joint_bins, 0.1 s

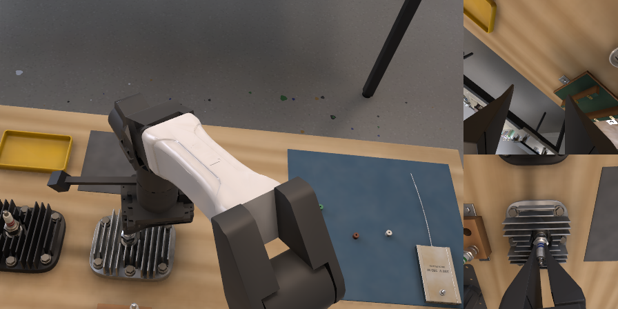R joints 36 -4 121 64 90 113, 249 -111 69, 0 1 -100, 97 23 0, 11. L joints -17 -17 123 48 72 15, 328 316 120, 49 -17 -85, -36 85 -38, 75. Camera -124 -212 832, 57 -5 -82, 9 -99 12

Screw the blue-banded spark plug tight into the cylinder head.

128 128 128 128 128 128 26 128 128 128 128 128 128 255
